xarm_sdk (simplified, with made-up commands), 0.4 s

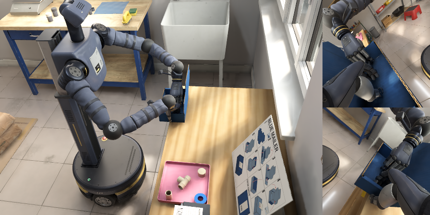R 522 -106 802, 0 -5 -100, 2 100 -5, 33, tips 15 26 124, 21 74 125, 4 75 125, -12 75 122, -27 73 109. L 531 21 798, 1 -2 -100, 3 100 -2, 30, tips 15 -24 125, 21 -69 125, 4 -70 125, -12 -70 122, -27 -72 109. Base. Camera 742 -1330 1961, -16 74 -65, 99 14 -9
right.set_servo_cartesian([522.2, -106.1, 802.0, -177.4, -0.2, 178.6])
right.set_gripper_position(292)
right.move_thumb(15.2, 26.1, 123.6)
right.move_index(21.5, 73.5, 125.1)
right.move_middle(4.1, 74.6, 124.8)
right.move_ring(-12.0, 74.5, 121.6)
right.move_little(-27.4, 73.2, 109.3)
left.set_servo_cartesian([530.6, 21.0, 798.3, -178.9, 0.5, 178.5])
left.set_gripper_position(268)
left.move_thumb(14.9, -24.2, 124.6)
left.move_index(20.9, -69.3, 125.2)
left.move_middle(4.2, -69.6, 125.5)
left.move_ring(-12.4, -69.9, 121.5)
left.move_little(-27.2, -72.0, 109.0)
base.move(0.0, 0.0, 0.0)

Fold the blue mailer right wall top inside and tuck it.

right.set_servo_cartesian([523.8, -106.4, 799.1, -179.2, -0.3, 178.6])
right.set_gripper_position(123)
right.move_thumb(15.4, 32.6, 122.8)
right.move_index(21.3, 68.0, 124.1)
right.move_middle(4.1, 70.8, 124.9)
right.move_ring(-12.0, 74.1, 121.6)
right.move_little(-27.6, 69.3, 109.3)
left.set_servo_cartesian([529.7, 21.9, 790.7, -178.7, 0.2, 178.4])
left.set_gripper_position(270)
left.move_thumb(15.8, -23.6, 125.1)
left.move_index(21.1, -69.9, 125.2)
left.move_middle(4.2, -69.5, 125.5)
left.move_ring(-12.4, -70.5, 121.5)
left.move_little(-27.2, -72.2, 109.0)
base.move(-0.1, 0.0, 0.0)
